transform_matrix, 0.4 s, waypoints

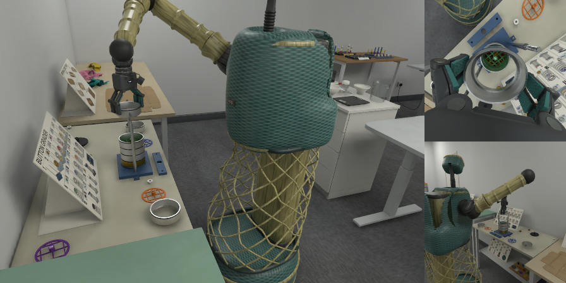R 599 -155 272, -1 1 -100, 89 46 -1, 102. Base. Camera 812 996 698, -42 -79 -45, -89 45 4
matrix: -0.460 0.888 -0.009 0.599 0.888 0.460 0.005 -0.155 0.009 -0.005 -1.000 0.272; gripper: 0.102
base: 0.000 0.000 0.000

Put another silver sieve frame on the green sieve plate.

matrix: -0.460 0.888 -0.005 0.598 0.888 0.460 0.008 -0.155 0.010 -0.001 -1.000 0.201; gripper: 0.092
